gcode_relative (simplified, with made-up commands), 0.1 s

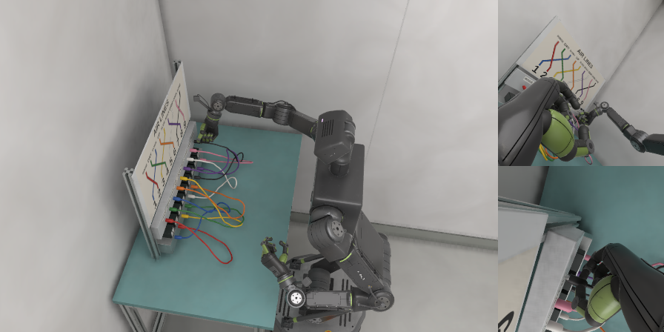R 633 -297 170, 36 79 -50, 1 -54 -84, 1, tips 17 36 106, 18 58 109, 6 45 62, -10 42 56, -22 42 51. L 208 180 250, 8 -99 9, -87 -11 -49, 17, tips 17 -25 106, 17 -69 108, 6 -44 75, -10 -40 66, -21 -39 59. Base. Camera 117 1079 1746, 13 -63 -77, -98 -18 -2

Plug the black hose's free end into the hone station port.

T1 G91 G1 X1.2 Y-0.2 Z1.2 A-1.6 B0.0 C0.1 S0.0
T2 G91 G1 X0.0 Y0.0 Z0.0 A0.0 B0.0 C0.0 S17.0
